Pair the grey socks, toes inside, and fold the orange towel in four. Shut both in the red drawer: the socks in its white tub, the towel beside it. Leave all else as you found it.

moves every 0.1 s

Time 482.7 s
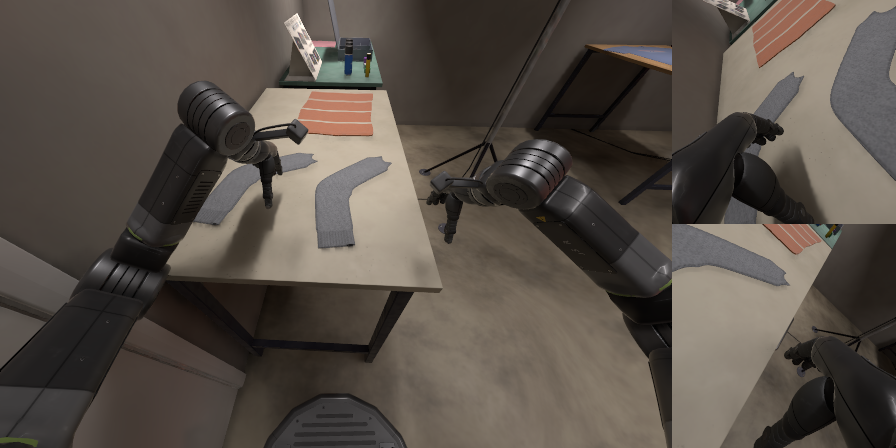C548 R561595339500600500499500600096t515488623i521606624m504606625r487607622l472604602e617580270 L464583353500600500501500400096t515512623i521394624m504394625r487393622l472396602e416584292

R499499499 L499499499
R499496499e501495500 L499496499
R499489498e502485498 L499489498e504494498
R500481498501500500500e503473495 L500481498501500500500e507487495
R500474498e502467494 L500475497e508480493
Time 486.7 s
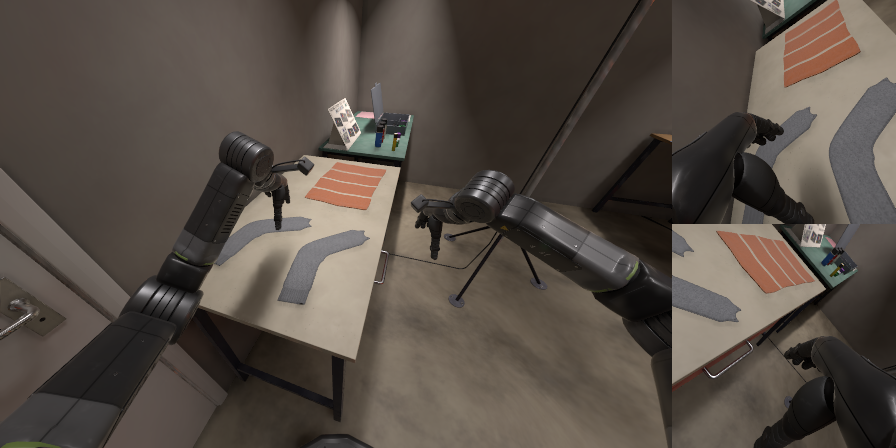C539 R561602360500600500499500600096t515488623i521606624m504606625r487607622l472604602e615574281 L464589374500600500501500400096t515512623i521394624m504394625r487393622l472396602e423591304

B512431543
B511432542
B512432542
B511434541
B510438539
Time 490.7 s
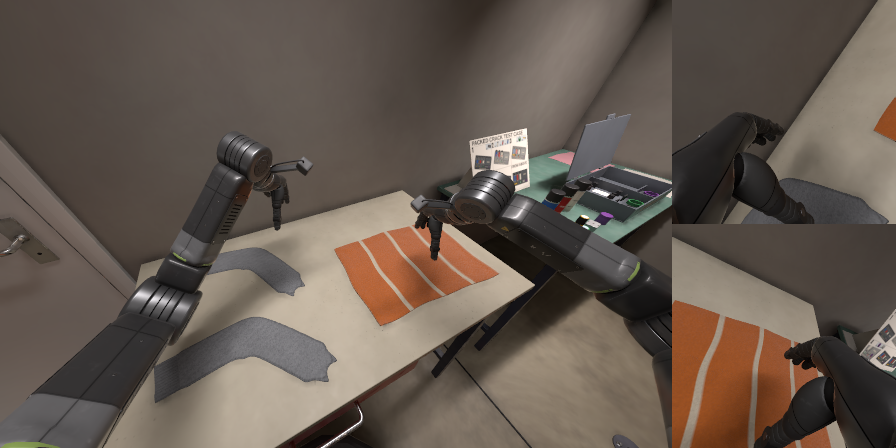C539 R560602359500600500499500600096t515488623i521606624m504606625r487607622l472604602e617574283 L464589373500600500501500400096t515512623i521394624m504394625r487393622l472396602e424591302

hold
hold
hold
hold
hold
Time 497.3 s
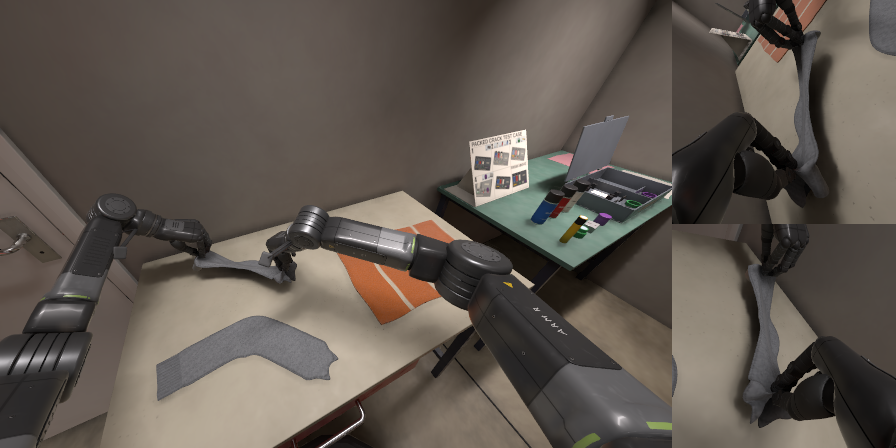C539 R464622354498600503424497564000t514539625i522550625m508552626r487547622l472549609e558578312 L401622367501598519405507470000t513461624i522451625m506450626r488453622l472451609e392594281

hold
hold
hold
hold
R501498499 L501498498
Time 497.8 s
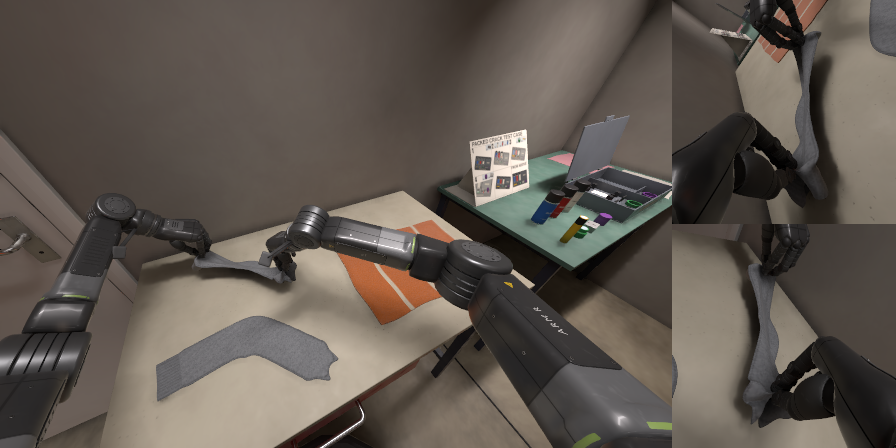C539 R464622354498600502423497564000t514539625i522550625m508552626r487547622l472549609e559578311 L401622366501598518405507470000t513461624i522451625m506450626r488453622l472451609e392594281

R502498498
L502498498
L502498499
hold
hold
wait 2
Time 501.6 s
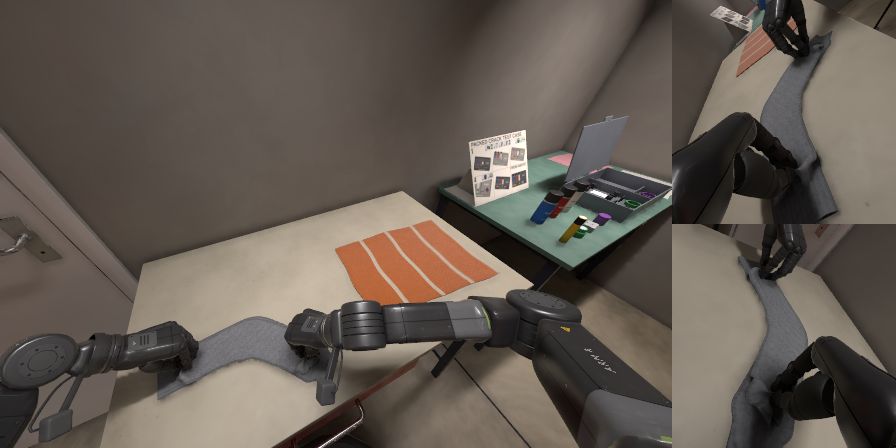C539 R482637305492600503408491539000t514540625i522549625m508552626r487548622l472549609e587595299 L418637298508600506418510444000t513460624i521451625m504450625r488453622l472451609e388612211

R508498498t501495498i499515501m497513500r499525502l498521501 L495499497t503505499i500487500m500487500r499478501l498480501
R507498498t501478500i500525500m498523500r499524500l500527500 L495499497t503521501i500477500m501480501r499475500l500474500
R507498498t502472501i499523499m498521500r501515499l502519499 L495498497t503526502m501482500r501484499
R507498498t501480501i500516499r501509498l502510499 L496498497t500519501i500484500m500485500r501491499
R508498497t500493500i500506500m499504500l501504499 L496498497t500506500i500494500m500492500l501497499
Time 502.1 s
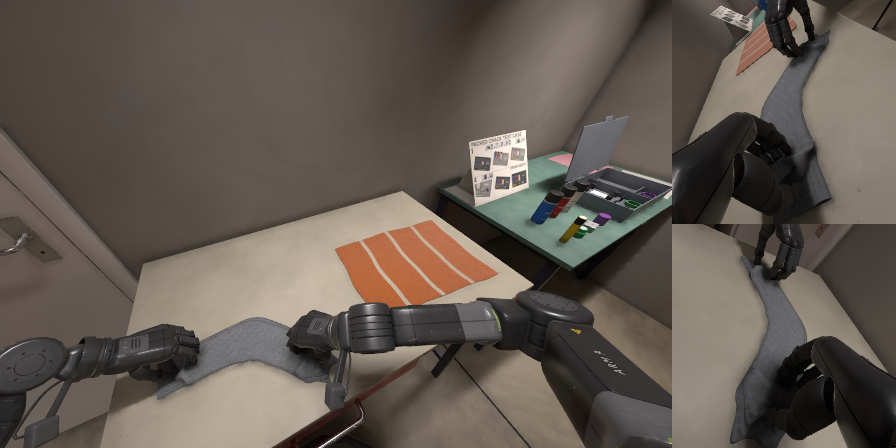C539 R486637303492600503408491539044t515517624i521576625m504576625r487574622l472578610e591594297 L415637297508600506418510444039t515482624i521427625m504428625r487427622l472424610e388611210

R507499498i500501500 L496498497m500497500
R505501499 L497500498r500499500
R502504500 L499503499
R501505500 L501505500
R501505500 L501505501
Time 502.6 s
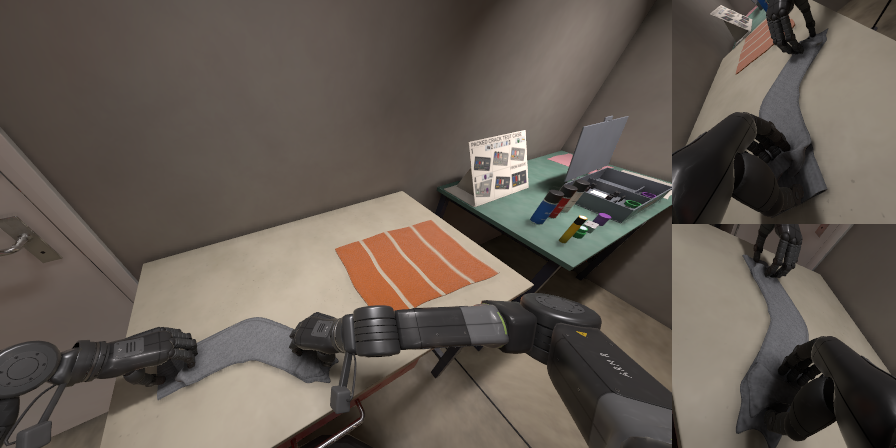C539 R487638303492600503408491539046t515516624i521577625m504577626r487577622l472580609e592594296 L414638296508600506418510444042t515482624i521425625m504425625r487424622l473423609e388611208

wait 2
R501501501 Lt499500500
hold
Rt501500500
R500501501t500505500i500495500m500494500r500495500l500495500 L502502501t500496500i500505500m500504500r500505500l500506500
R499501502 L503502502
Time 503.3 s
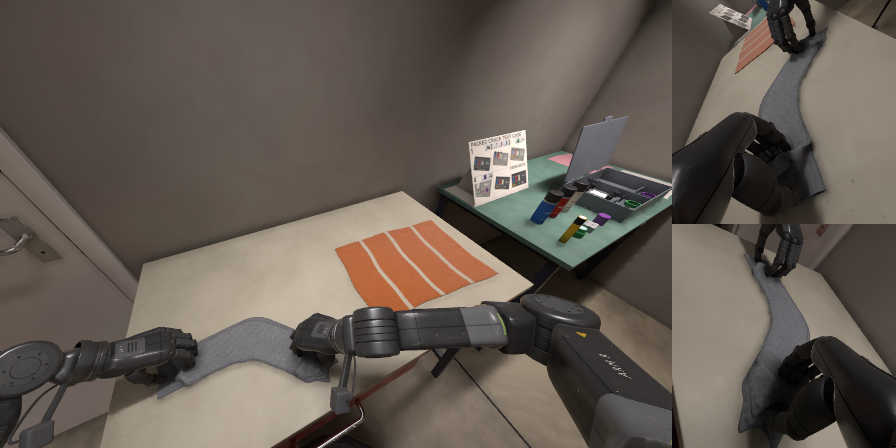C539 R487638303492600503408491539040t515519624i521574626m504574626r487575622l472577609e592595296 L414638296508600506418509444039t515481624i521427626m504427625r487427622l473426609e388611209

R498501503t500505500i500495500m500494500r500495500l500495500 L504502502i500505500m500504500r500505500l500506500
R498501503t500504500i500495500m500494500r500495500l500495500 L504502503t500496500i500505500m500504500r500505500l500505500
R497501503t500504500i500495500m500494500r500495500l500495500 Li500505500m500504500r500505500l500505500
R497501502t500504500i500494500m500494500r500495500l500495500 L503502503t500497501i500506500m500504501r500505500l500505500
R498501502t500504500i500494500m500494500r500495500l500495500 L504502503t500497501i500506500m500504501r500505500l500505500
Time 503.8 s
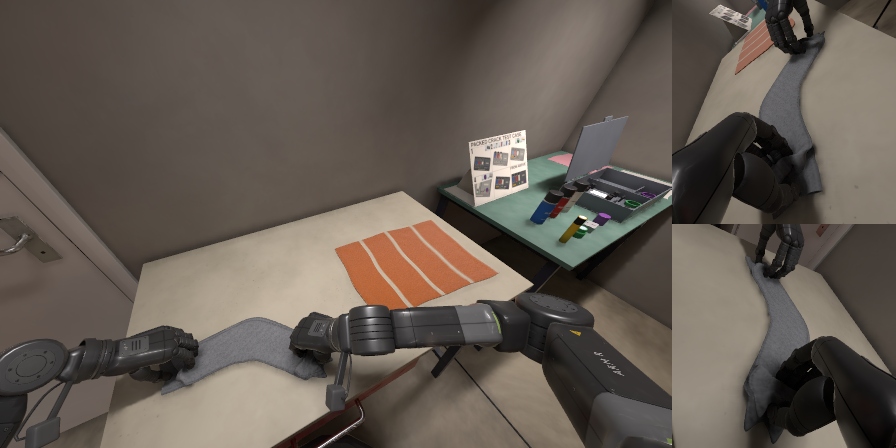C539 R485638303492600503408491539026t515524624i521566626m504565626r487567622l472569609e591595297 L415638297508600506418510444028t515477624i521435626m504433626r487434622l472434609e388612210

R498501502t500504500i500494500m500494500r500495500l500495500 L504502503t500496500i500506500m500505500r500505500l500505500
R498501503t500505500i500494500m500494500r500495500l500495500 L504502503t500494500i500506500m500506500r500505500l500505500
R497501503t500505500i500494500m500494499r500495500l500495500 L504502503t500494500i500507500m500506500r500505500l500505500
R497501503t500505500i500494500m500493499r500495500l501495500 L504502502t500495500i500507500m500506500r500505500l500505500
R498501502t500505500i500493500m500494500r500495500l501495500 L503502502t500494500i500508500m500506500r500505500l500505500e504504502
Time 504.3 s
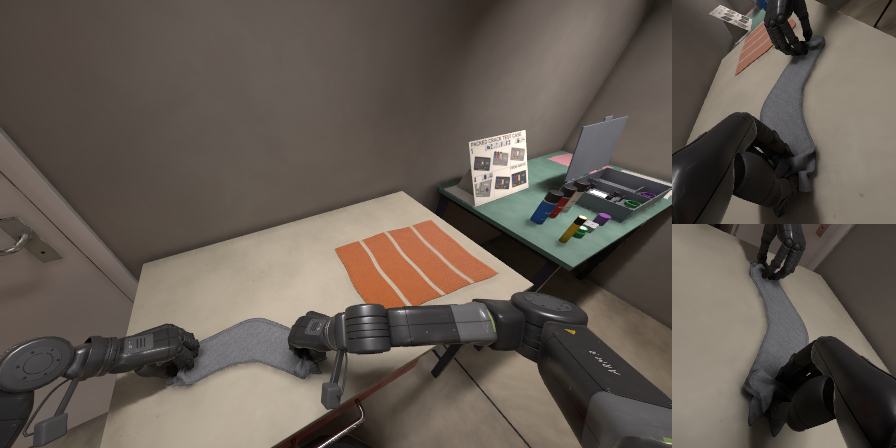C539 R483639304492600503408491539011t515531625i521557626m504556625r487559622l472561609e589595298 L417638298508600506418510444013t514470625i521443626m504441626r487442622l472442609e388612211

R498501502t500505500i500493500m500495500r500495500l500495500 L503502502t501494500i500508499m500506500r500505500l500505500e503505502
R498501502t500506500i500493499m500494500r500495500l500495500 L503502502t501493500i500509498m500506500r500506500l500505500e502503502
R498501503t500506500i500492498m500494499r500495500l500495500 L504503502t500492499m500507499r500506500l500505500
R498501503t500507499m500493499r500494500l500495500 L503503503t500496499i499504499m500507499r500506500l500505500
R498501502t501512497i499493498m501496498r500494500l500494500 L503503502m500507499r500505499
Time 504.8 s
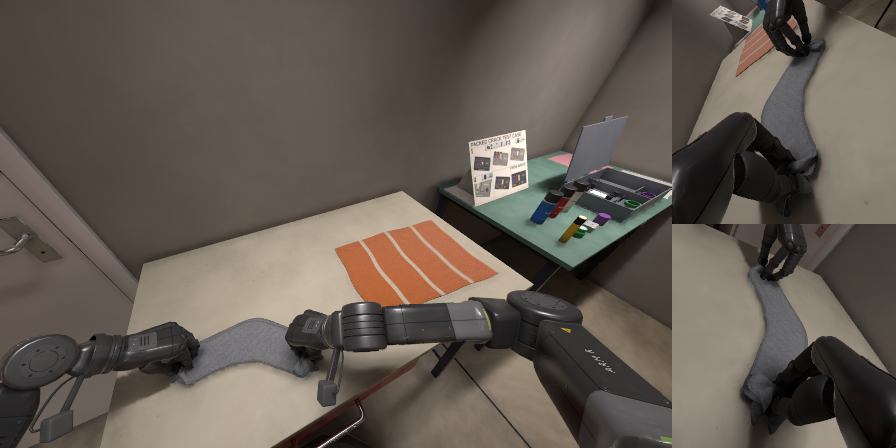C539 R482638305492600503408491539003t515533626i521551626m503550626r487550622l472553609e587595299 L418638299508599506418510444006t514470626i521450626m504448626r487450622l472450609e388613212

Rt503529488i498485493m501491495 Lt501484496i499507498m501503498
R499496502t505543478i497477489m502488493 Lt503468488i498515493m501506495
R497487502500499500500t506547474i496476487m502485492 Lt506455478i497522489m501510493
R490477504500498500500 Lt507453474i495524487m501513493
R481471505500496500500i496475487 Li493522488
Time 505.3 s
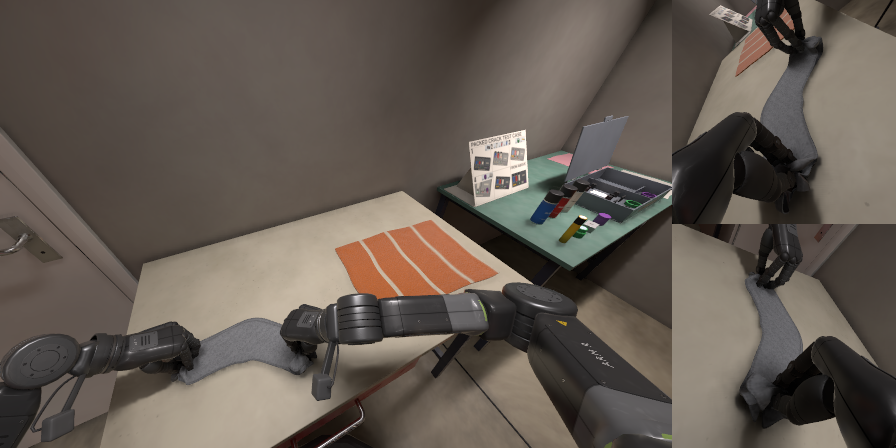C539 R479632306492600503408491537001t515535625i521550626m502551626r487548622l472549609e585593301 L418638299508600506418510444002t514465625i522450626m505447626r487452622l472451609e388613212

R472471507500494500500 Lt507455475i495525487
R466476509500492500500
R462483510500492500500
R460491510500492500500
R461501510500492501500e462499506
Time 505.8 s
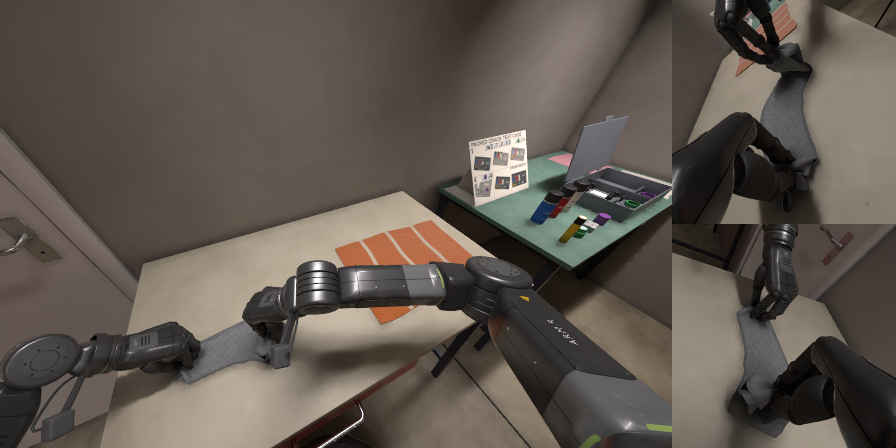C539 R461624310492600502403492525001t515534625i521550625m502551626r487547622l472549609e568585309 L418638299508599506418510444002t514465625i522450626m506447626r487452622l472451609e389613212

R463509509500492501500e465499504
R470514508500493501500t506546474e471495504
R479518506500495500500e479495502
R486522505500497500500e485503499
R489522503500498501500
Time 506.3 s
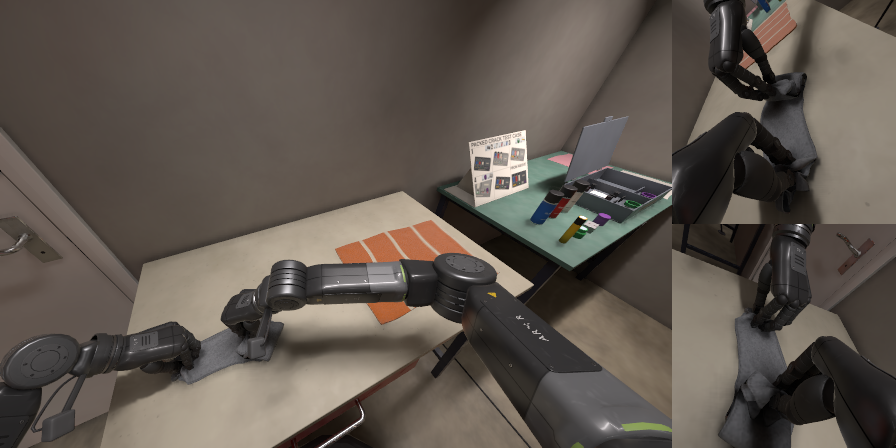C539 R448632313492600501402492515001t515534625i521550625m502551626r487547622l472549609e555584310 L418638299508599506418510444002t514465625i522450626m506447626r487452622l472451609e389613212

R493517502500498501500
R497508501
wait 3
R501500501
R501500502
R501501503
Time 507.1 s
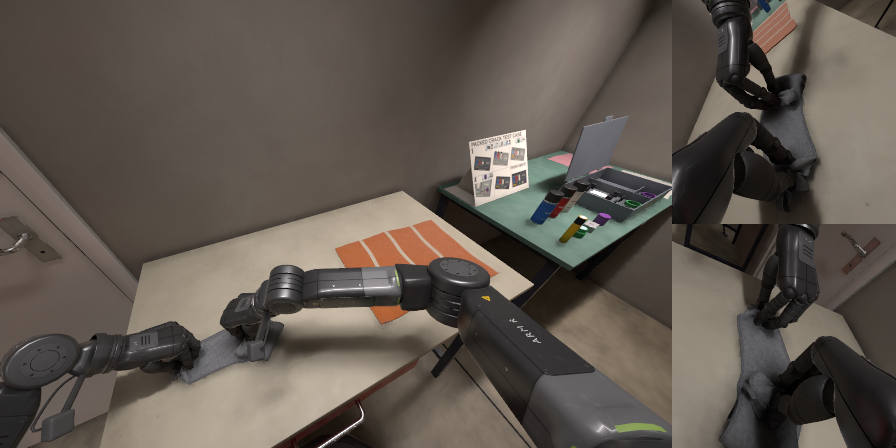C539 R447636313491600501401491514001t515535625i521550626m502550626r487547622l472549609e553586310 L418638299508599506418510444002t514465625i522450626m506447626r487452622l472451609e389613212

hold
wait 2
R501500501t506546475
R502500501t505540480i497479490m503489494r500502500l499502500
R503500501t502518492i499499498m502503497r500508500l498510501e501493502
R504500500t499494499i500515501m501517499r499520501l499521501e501489504
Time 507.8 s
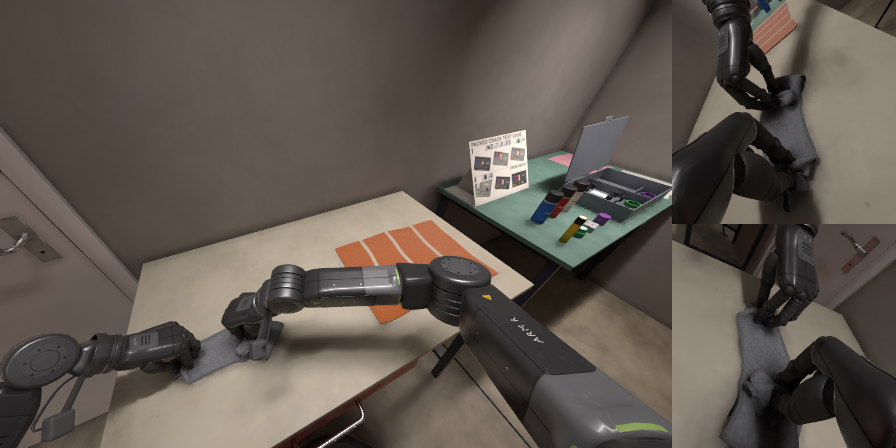C539 R447636314491600501401491514002t516537624i521554626m505555626r487553622l471556610e554585310 L418638299508600506418510444002t514465625i522450626m506447626r487452622l472451609e389613212

R504500500t499485500i499519500r500520500l501521500e502489504
R504500500t499481501i500520499m499517500l502514499
R504497501t499484500i500510499m500508500r501507499
R503488500t499490499i500503499
R504477501500501500500i500499500r500502500l500501500 L502501501
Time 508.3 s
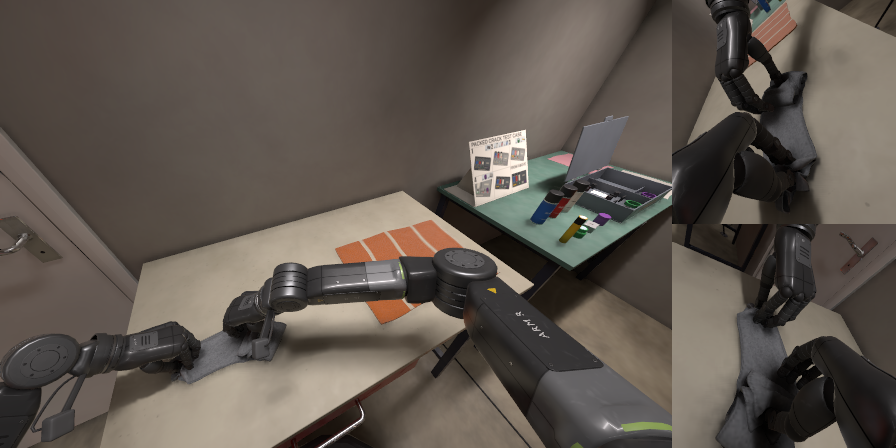C539 R449633313491600501401491514041t515517624i521573625m504572625r488572621l472574609e555581311 L418638299508599506418510444002t514465625i522450626m506447626r487452622l472451609e389613212

R510469506500503500500t500499500i500499500 L505491504499502500500
R520468514500506500500t500504501 L510480507499504500500
R533477523500511499500t501506501 L517467512500506501500
R542489528500514499500 L524461514500508501500
R546495531500515499500 L531462518500511501500
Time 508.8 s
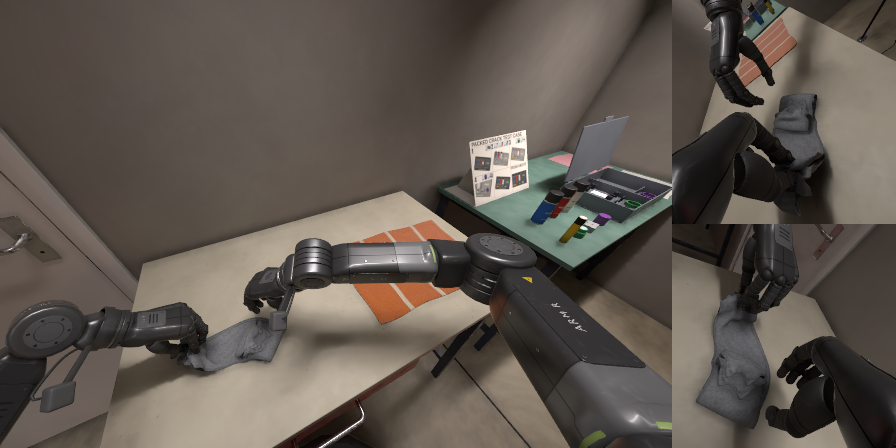C539 R463622323492600503405492530036t515521625i521572625m504572625r487572622l472574609e567574312 L426625303507600504413509452002t514465625i522450626m506447626r487452622l472451609e383609222

R546497531499515499500t500501500 L537467521499513501500
R545497531499516499500 L540473523499514502500e497491563
R546496531500516500500 L542477522499515502500e508498565
R547496531500516499500 L545486517500517501500
R547496531500515499500 L545495510500518501500
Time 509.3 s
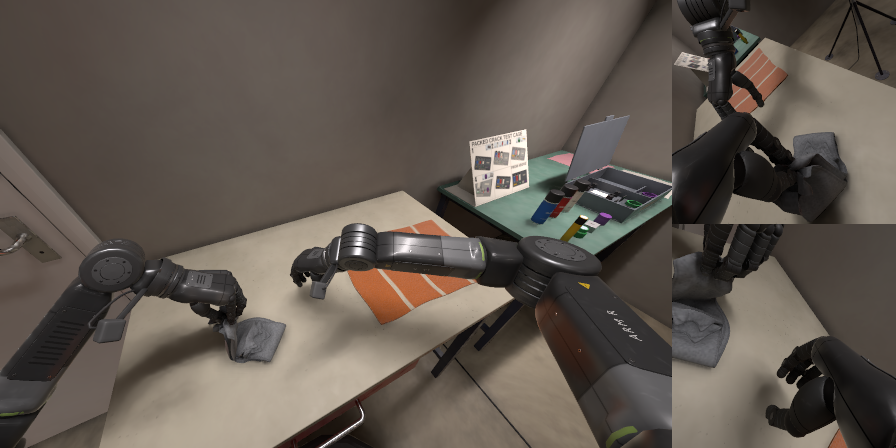C539 R486621338495600504417494555036t515522625i521572625m504572625r487572622l472574609e585572308 L446614313505600501403505477002t515465625i522450626m506447626r487452622l472451609e382605252

R546496531499515499500 L543506501500519502500
R546496531499516500500 L539515495500519502500
R546495531500516499500 L536521492500519502500
R547495531500516499500 L533523492501517502500
R546496530500515499500 L527525493501514501500
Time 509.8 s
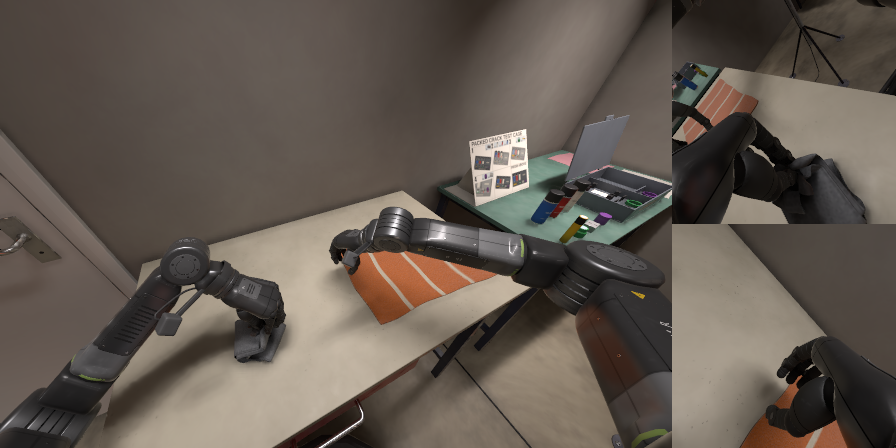C539 R509619354497600504434495575036t515522625i521572625m504572625r487572622l472574609e597570302 L464623311501600500400501509001t515465625i522450626m506448626r487452621l472451609e393611266

R547496530499516499500 L521527495500510501500
R545496530500516499500 L515526496500507501500
R545495531500516500500 L512522496501505500500
R545496531500515500500 L507513497501503500500
R545495530499515500500 L503504498500501500500
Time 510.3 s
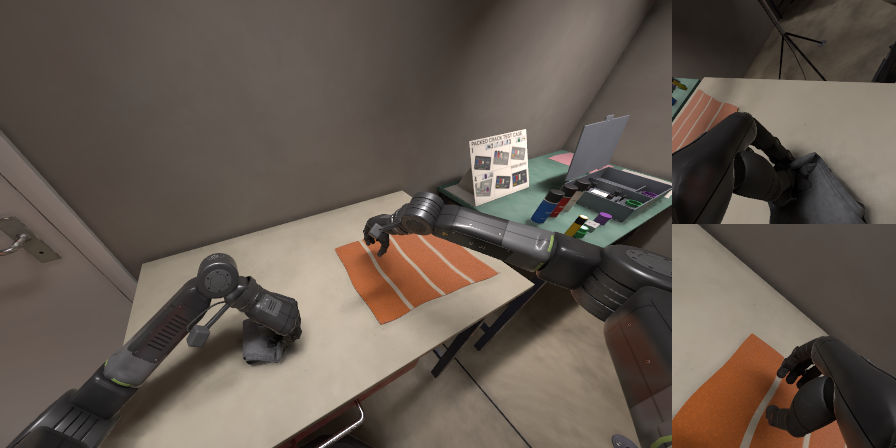C539 R532618370498600503457496590036t515522625i521572625m504572625r487572622l472574609e605568297 L470634309500600500402500519001t515465625i522450626m506448626r487452621l472451609e399615266

R546496530499516499500
R543496529500515499500
R537496524500513499500
R527496518500509500500 L499500499
R514497509500505500500
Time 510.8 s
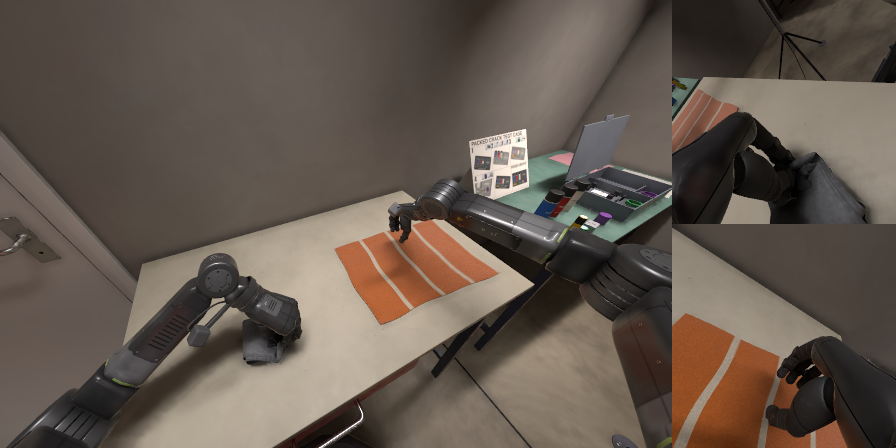C539 R550616382499600502477498597036t515522625i521572625m504572625r487572622l472574609e606566296 L470634309500600500402500518001t515465625i522450626m506448626r487452621l472451609e398615266

R505498503
hold
hold
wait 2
R498498498 L499500500
R498498497
